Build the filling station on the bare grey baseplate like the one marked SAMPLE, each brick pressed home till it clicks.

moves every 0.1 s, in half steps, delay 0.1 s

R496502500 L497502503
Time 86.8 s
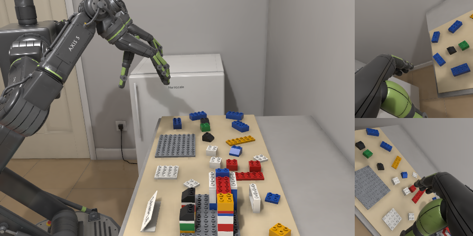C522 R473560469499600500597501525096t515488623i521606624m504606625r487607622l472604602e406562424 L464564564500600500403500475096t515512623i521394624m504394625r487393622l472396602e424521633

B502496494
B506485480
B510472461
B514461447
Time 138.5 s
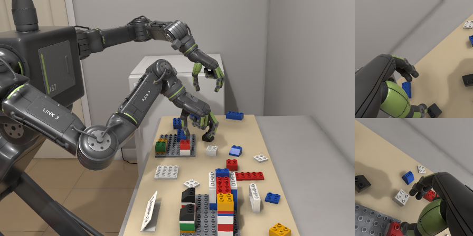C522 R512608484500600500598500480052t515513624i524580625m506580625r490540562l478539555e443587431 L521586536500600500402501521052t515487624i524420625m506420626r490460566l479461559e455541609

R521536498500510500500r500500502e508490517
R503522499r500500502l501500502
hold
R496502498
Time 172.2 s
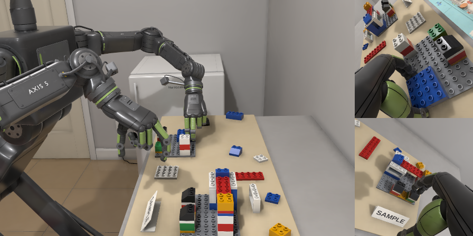C522 R475586413500600500598500478083t514497624i523596626m506596626r490540566l478539559e394553367 L504620512500600500504500600057t515493624i523421625m507421624r490457556l478459551e466550597

hold
L496524505t502471496i499513498m499511498
L496514505t500490500i500504500m500504500
L496506505t500501500i500499500m500499500
L496502505t500503500i500497500m500497500
L496498505t500505500i500495500m500495500
L497480503t500507500i500488500m500489501r500500503l500501501
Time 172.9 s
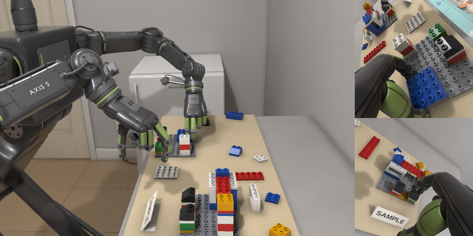C522 R476586412500600500598500478083t514497624i523596626m506596626r490540566l478539559e394553367 L504620512500600500504500600061t515496624i524419625m507419624r490457556l478459551e466550597

L495462502t500502500r500501504l501502506
L496470500t500499500i500494500m500494501r500502507
Lr500501504l500501503
Lr499499503l500500502
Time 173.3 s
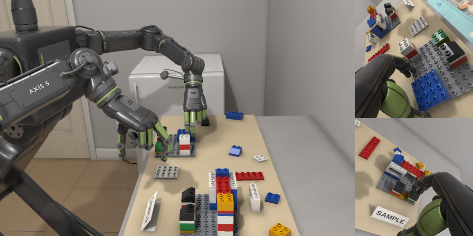C522 R475586413500600500598500478083t514497624i523596626m506596626r490540566l478539559e394553367 L504614512500600500504500600076t515500624i524408625m507408625r490459560l479461556e465548598

Lr500500502l500500502
L496500505t500493500i500507500m499506500r500501504l501500503
L498492514500496500500i500511500m499511500
L503484532500492500500t500493500i500506500
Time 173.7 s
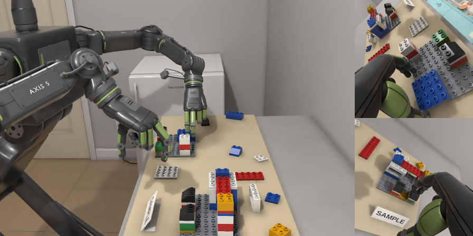C522 R476586413500600500598500478083t514497624i523596626m506596626r490540566l478539559e394553367 L504614512500600500504500600072t515497624i524410625m507409625r490459564l479461558e465548598

L509484561501488498500t500494500i500506500m500505500e483494523
L514490590499482497500t500495500m500502500e466492540
L516498609500476500500t500493500i500504500m500503499r500500499
L518500614500476500500t500498500i500501500m500501500
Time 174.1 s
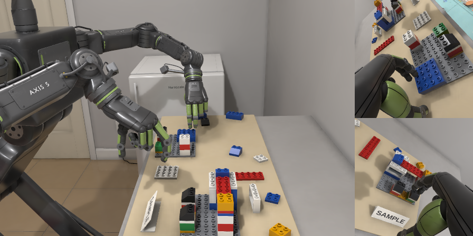C522 R475586413500600500598500478083t514497624i523596626m506596626r490540566l478539559e394553367 L506611524500600500495500600055t515489624i524419625m506419625r490460566l479461560e458546606

L518504614500476500500t500493500i500504500m500504499l500500499
L517504611500476500500t500501500i500499500m500499500l500501500
L514506599500478500500i500499500
L511508582500482500500r500500501l500500501
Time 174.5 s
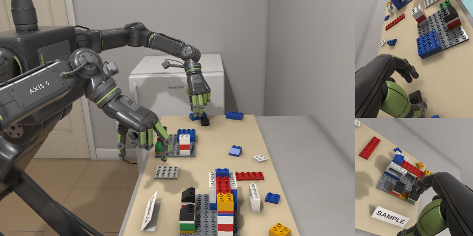C522 R475586413500600500598500478083t514497624i523596626m506596626r490540566l478539559e394553367 L510611549500600500477500597046t515483624i524422625m506422625r490460566l479461559e446547617

L508512559502488501500
L506512536502492501500
L501508516
L497502505500498500500
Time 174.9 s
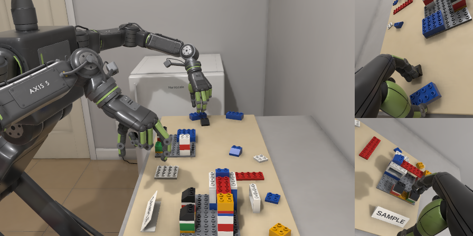C522 R475586413500600500598500478083t514497624i523596626m506596626r490540566l478539559e394553367 L513613562500600500467500594051t515486624i524420625m506420625r490460566l479461560e440547620

L496500500
hold
hold
hold
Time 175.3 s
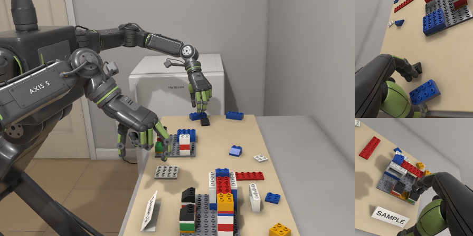C522 R475586413500600500598500478083t514497624i523596626m506596626r490540566l478539559e394553367 L513614563500600500466500594051t515486624i524420625m506420625r490460566l479461560e440547621

L497500497
hold
hold
hold
L498518499t500495500i500505500m500504500
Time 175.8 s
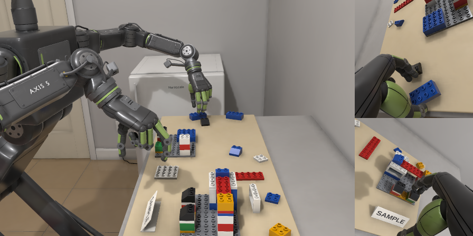C522 R476586413500600500598500478083t514497624i523596626m506596626r490540566l478539559e394553367 L513614563500600500466500594051t515486624i524420625m506420625r490460566l479461560e440547621

L499534497e530504483
L499536497t500495500i500505500m500504500
L498522499t500496500i500505500m500504500
L496512498t500496500i500505500m500504500
